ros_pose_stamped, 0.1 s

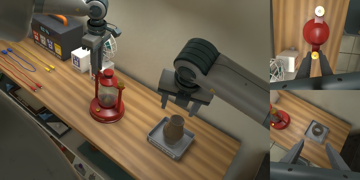R 536 -44 292, 36 15 -92, 38 -92 0, 72. L 575 343 197, 0 0 -100, -96 -28 0, 23. Camera 44 -220 793, 61 42 -67, 64 -76 11
right_pose: {position: {x: 0.5360, y: -0.0444, z: 0.2918}, orientation: {x: -0.961, y: -0.190, z: -0.197, w: 0.038}}
right_gripper: {position: 0.0715}
left_pose: {position: {x: 0.5749, y: 0.3431, z: 0.1966}, orientation: {x: 0.799, y: -0.601, z: -0.001, w: 0.000}}
left_gripper: {position: 0.0233}

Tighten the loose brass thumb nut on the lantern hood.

right_pose: {position: {x: 0.5362, y: -0.0442, z: 0.2917}, orientation: {x: -0.961, y: -0.190, z: -0.197, w: 0.038}}
left_pose: {position: {x: 0.5751, y: 0.3435, z: 0.1964}, orientation: {x: 0.587, y: -0.809, z: -0.001, w: 0.001}}
left_gripper: {position: 0.0003}
